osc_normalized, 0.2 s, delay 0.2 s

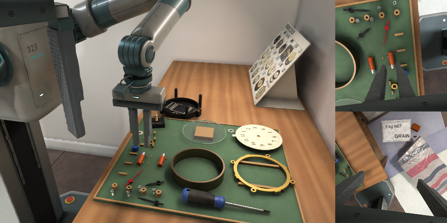R 427 -489 349, 0 0 -100, -58 -82 0, 128. L 422 -73 71, -1 1 -100, -100 1 1, 22. Base. Camera 626 -665 508, -19 86 -48, 98 21 0

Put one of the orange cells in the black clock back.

[0.000, 0.000, 0.000, 0.000, 0.000, 0.000, -1.00, 0.000, 0.000, 0.000, 0.000, 0.000, 0.000, 0.66, 0.000, 0.000, 0.000]
